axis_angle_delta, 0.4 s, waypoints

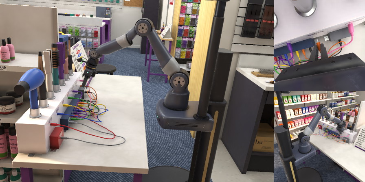R 647 -101 117, 34 1 -94, 0 -100 -1, 11. Base. Camera 350 1421 661, -3 -94 -35, -100 0 7

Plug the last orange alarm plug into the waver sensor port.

position: 0.1 -0.1 0.0; rotation: -0.09 -0.92 -0.38 0.3; gripper: 0.0
base: 0.0 0.0 0.0
